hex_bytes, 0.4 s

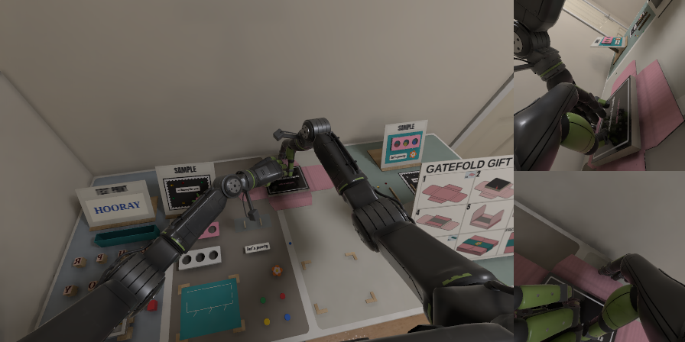R 105 598 548, -13 97 -22, -21 19 96, 95, tips 15 -9 124, 20 98 127, 4 105 124, -13 103 122, -28 101 104. L 70 590 481, 29 80 53, -83 48 -28, 17, tips 14 -32 123, 21 -64 125, 4 -65 125, -12 -65 121, -27 -67 109. Base. Head -7 49. Camera 1425, 0 76 65, 100 0 0

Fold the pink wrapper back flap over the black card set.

8007DA8048008008000A78008008008008008008067CD80B8008008008008008008008008008008008007EA800800800800800800800800800800800800800800800800800800800800
